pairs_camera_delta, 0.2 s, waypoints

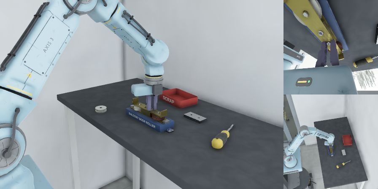R 41 43 929, -1 94 34, 93 -11 35, 10. Base. Camera 412, 1 -94 -33

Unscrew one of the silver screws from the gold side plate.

position x=-1 y=-1 z=+2 rotation rx=+0.2 ry=-27.2 rz=-9.6 grip=-3 | base forward=+0 left=+0 turn_left=+0.0
